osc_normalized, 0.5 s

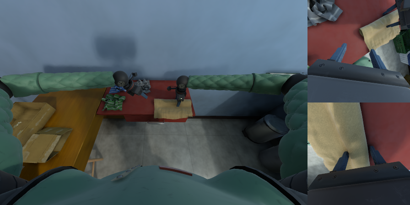R 659 -194 775, 0 0 -100, 100 -1 0, 64. L 632 82 884, 17 -50 -85, -65 -71 28, 70. Base. Head 0 52. Camera 138 0 1433, 61 0 -79, 0 -100 0

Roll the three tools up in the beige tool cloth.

[-0.002, 0.000, 0.001, 0.001, 0.005, -0.001, 0.05, 0.000, 0.000, 0.000, 0.000, 0.000, 0.000, -0.28, 0.000, 0.000, 0.000, 0.000, 0.000]
